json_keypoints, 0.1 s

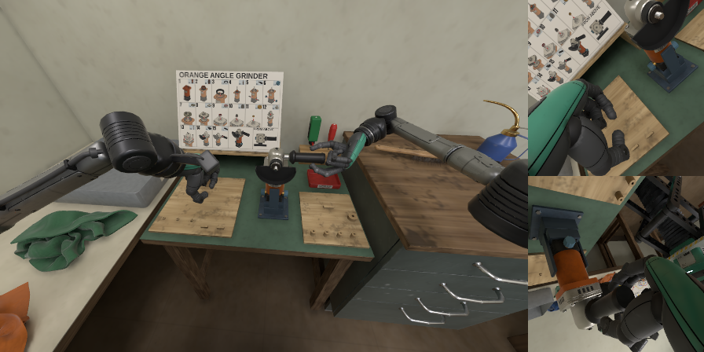R 589 -147 223, 9 100 -4, -73 3 -68, 37, tips 15 21 124, 24 73 125, 6 73 125, -10 41 62, -21 39 57. L 462 137 203, 1 0 -100, -96 27 0, 7, tips 18 -31 106, 18 -63 108, 6 -44 74, -10 -40 66, -21 -39 59. Base. Head 0 31. Camera 155 0 515, 77 0 -64, 0 -100 0
{"right": {"points": [578.5, -266.2, 228.7, 609.8, -147.7, 242.9, 567.8, -145.9, 203.8], "thumb": [15.3, 20.6, 123.9], "index": [24.1, 72.9, 125.5], "middle": [5.9, 73.2, 125.0], "ring": [-9.6, 40.5, 61.6], "little": [-21.3, 39.5, 56.7]}, "left": {"points": [461.7, 136.6, 323.0, 449.1, 140.2, 202.9, 475.5, 132.9, 203.1], "thumb": [17.6, -31.1, 106.4], "index": [17.9, -63.3, 107.8], "middle": [6.0, -43.5, 74.0], "ring": [-10.1, -40.0, 65.9], "little": [-21.3, -38.8, 59.4]}, "base": [0.0, 0.0, 0.000], "head": [0.000, 0.549]}

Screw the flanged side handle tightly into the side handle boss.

{"right": {"points": [578.1, -266.3, 228.9, 601.2, -146.8, 249.7, 574.9, -146.7, 198.3], "thumb": [15.0, 19.8, 123.9], "index": [24.2, 72.6, 125.4], "middle": [6.7, 73.2, 125.0], "ring": [-9.5, 40.5, 63.6], "little": [-21.3, 39.1, 58.4]}, "left": {"points": [461.3, 136.3, 323.3, 448.6, 140.1, 203.3, 475.4, 132.6, 203.4], "index": [17.9, -62.7, 107.7], "middle": [6.0, -43.7, 74.2], "ring": [-10.2, -40.0, 66.1], "little": [-20.9, -39.1, 58.6]}, "base": [-0.1, 0.2, 0.000]}
